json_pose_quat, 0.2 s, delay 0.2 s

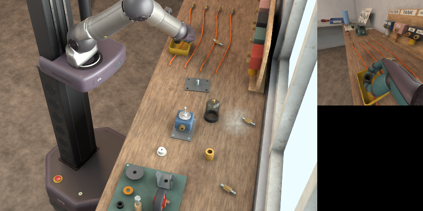R 242 424 64, -54 20 -82, 36 93 -1, 21, tips 15 29 124, 24 65 126, 6 64 124, -10 43 56, -22 42 51. Base. Camera 1037 -911 1179, -39 58 -71, 82 57 1
{"arm": {"position": [0.242, 0.424, 0.064], "rotation": [0.296, -0.178, -0.937, -0.053], "gripper": 0.021, "thumb": [0.015, 0.029, 0.124], "index": [0.024, 0.065, 0.126], "middle": [0.006, 0.064, 0.124], "ring": [-0.010, 0.043, 0.056], "little": [-0.022, 0.042, 0.051]}, "base": [0.000, 0.000, 0.000]}

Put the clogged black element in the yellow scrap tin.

{"arm": {"position": [0.242, 0.423, 0.035], "gripper": 0.006, "thumb": [0.018, 0.048, 0.118], "index": [0.022, 0.051, 0.122], "middle": [0.006, 0.057, 0.121], "little": [-0.021, 0.041, 0.051]}}
